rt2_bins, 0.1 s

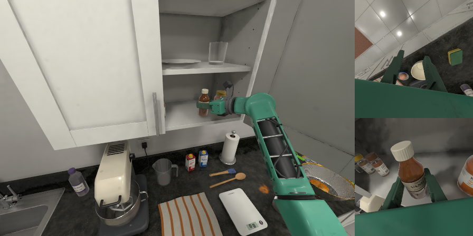R 808 -282 598, 87 42 -26, 43 -90 0, 46. L 330 280 213, 0 1 -100, 74 68 0, 46. Base. Head -15 28. Camera 288 -24 826, 85 -23 -47, -26 -97 0

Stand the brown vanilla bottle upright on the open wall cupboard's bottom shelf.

0 134 131 125 128 128 128 166 128 128 128 128 128 128 142 128 128 128 128 128
